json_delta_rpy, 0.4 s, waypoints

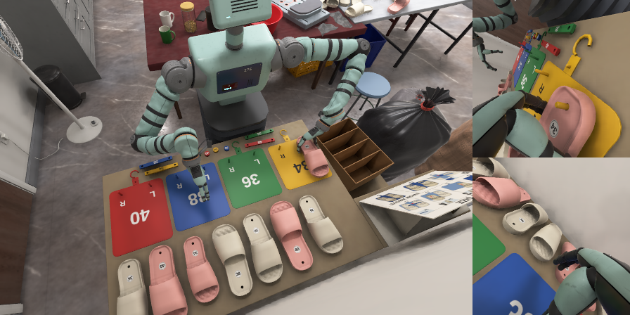R 445 -256 927, 0 0 -100, 100 0 0, 81, tips 13 -16 100, 18 95 101, 3 95 102. L 360 267 818, 30 1 -95, -2 100 0, 80, tips 13 7 104, 18 -85 105, 4 -87 105. Base. Camera 800 -242 1715, -48 16 -86, 31 95 0

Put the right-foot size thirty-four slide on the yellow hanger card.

{"right": {"position": {"x": 5.7, "y": 6.7, "z": -0.4}, "thumb": {"thumb_x": 0.0, "thumb_y": -5.0, "thumb_z": -2.0}, "index": {"index_x": 0.0, "index_y": 4.0, "index_z": -3.0}, "middle": {"middle_x": 0.0, "middle_y": 5.0, "middle_z": -2.0}}, "left": {"position": {"x": 0.8, "y": 0.2, "z": 5.7}, "rotation": {"roll": 0.1, "pitch": 0.0, "yaw": 0.0}, "thumb": {"thumb_x": 0.1, "thumb_y": 4.5, "thumb_z": -0.9}, "index": {"index_x": 0.0, "index_y": -3.9, "index_z": -0.8}, "middle": {"middle_x": 0.0, "middle_y": -3.7, "middle_z": -0.1}}, "base": {"forward": 0.1, "left": 0.0, "turn_left": 0.0}}
